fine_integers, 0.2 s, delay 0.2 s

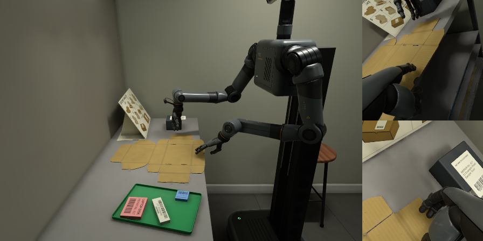R 561 -282 896, -7 57 -82, 13 -81 -57, 62, tips 17 8 124, 27 86 125, 6 87 125, -16 87 121. L 359 12 830, -5 5 -100, -80 60 7, 60, tips 25 -72 103, 33 -140 100, 6 -158 95, -22 -143 99. Base. Camera 594 1114 1462, -4 -94 -35, -100 5 -2
56126,-28216,89554,-25284,-1959,329,6209,1701,774,12357,2712,8590,12477,560,8675,12478,-1615,8673,12113,35938,1226,82957,13976,-27877,-990,6035,2459,-7209,10296,3293,-13970,10007,560,-15816,9461,-2169,-14271,9906,0,0,0

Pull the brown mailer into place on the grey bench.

59739,-26743,89401,-25364,-2439,-410,6270,1708,743,12357,2708,8647,12473,560,8656,12475,-1624,8674,12114,42078,6652,86349,14226,-27271,-1957,5901,2463,-7199,10301,3293,-14170,9707,560,-15319,10165,-2169,-14371,9706,4,0,2
